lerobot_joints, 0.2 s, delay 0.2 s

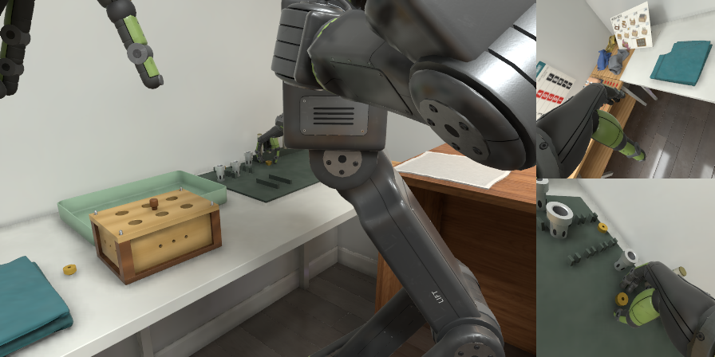R joints 54 94 -104 76 161 -12 -63, 309 -653 788, -1 1 -100, 98 -20 -1, 37, tips 15 21 125, 24 72 125, 6 72 125, -10 40 66, -21 39 60. L joints 103 122 -53 128 99 -99 26, 201 479 1175, -1 0 -100, -94 -34 1, 96, tips 15 12 123, 21 -106 124, 4 -106 125, -13 -107 122, -28 -104 102. Torso joints 436. Base. Camera -26 768 1192, 22 -92 -31, -97 -22 -3
{"right_j1.pos": 53.6, "right_j2.pos": 94.4, "right_j3.pos": -103.6, "right_j4.pos": 75.9, "right_j5.pos": 161.2, "right_j6.pos": -12.4, "right_j7.pos": -63.4, "right_grip.pos": 38, "right_thumb_x.pos": 15.1, "right_thumb_y.pos": 20.8, "right_thumb_z.pos": 124.5, "right_index_x.pos": 24.3, "right_index_y.pos": 72.4, "right_index_z.pos": 125.4, "right_middle_x.pos": 6.1, "right_middle_y.pos": 72.4, "right_middle_z.pos": 125.3, "right_ring_x.pos": -9.7, "right_ring_y.pos": 40.5, "right_ring_z.pos": 65.8, "right_little_x.pos": -20.9, "right_little_y.pos": 38.9, "right_little_z.pos": 59.5, "left_j1.pos": 103.0, "left_j2.pos": 121.6, "left_j3.pos": -52.9, "left_j4.pos": 128.1, "left_j5.pos": 98.6, "left_j6.pos": -99.1, "left_j7.pos": 25.9, "left_grip.pos": 100, "left_thumb_x.pos": 15.1, "left_thumb_y.pos": 12.0, "left_thumb_z.pos": 123.1, "left_index_x.pos": 21.1, "left_index_y.pos": -105.7, "left_index_z.pos": 124.2, "left_middle_x.pos": 4.0, "left_middle_y.pos": -106.2, "left_middle_z.pos": 125.3, "left_ring_x.pos": -12.5, "left_ring_y.pos": -106.9, "left_ring_z.pos": 121.5, "left_little_x.pos": -28.1, "left_little_y.pos": -104.4, "left_little_z.pos": 102.2, "t1.pos": 435.7, "forward.pos": 0.0, "left.pos": 0.0, "turn_left.pos": 0.0}

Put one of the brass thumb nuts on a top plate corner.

{"right_j1.pos": 55.8, "right_j2.pos": 93.7, "right_j3.pos": -106.7, "right_j4.pos": 75.1, "right_j5.pos": 165.3, "right_j6.pos": -12.1, "right_j7.pos": -67.4, "right_grip.pos": 35, "right_thumb_x.pos": 15.1, "right_thumb_y.pos": 23.8, "right_thumb_z.pos": 124.5, "right_index_x.pos": 23.3, "right_index_y.pos": 69.8, "right_index_z.pos": 125.3, "right_middle_x.pos": 6.1, "right_middle_y.pos": 69.8, "right_middle_z.pos": 125.2, "right_ring_x.pos": -9.8, "right_ring_y.pos": 40.5, "right_ring_z.pos": 65.5, "right_little_x.pos": -21.5, "right_little_y.pos": 39.0, "right_little_z.pos": 59.0, "left_j1.pos": 103.0, "left_j2.pos": 121.6, "left_j3.pos": -52.8, "left_j4.pos": 128.1, "left_j5.pos": 98.6, "left_j6.pos": -99.2, "left_j7.pos": 25.9, "left_grip.pos": 100, "left_thumb_x.pos": 15.0, "left_thumb_y.pos": 11.9, "left_thumb_z.pos": 123.1, "left_index_x.pos": 21.1, "left_index_y.pos": -105.6, "left_index_z.pos": 124.2, "left_middle_x.pos": 4.0, "left_middle_y.pos": -106.2, "left_middle_z.pos": 125.3, "left_ring_x.pos": -12.6, "left_ring_y.pos": -106.9, "left_ring_z.pos": 121.5, "left_little_x.pos": -28.2, "left_little_y.pos": -104.4, "left_little_z.pos": 102.2, "t1.pos": 435.7, "forward.pos": 0.0, "left.pos": 0.0, "turn_left.pos": 0.0}
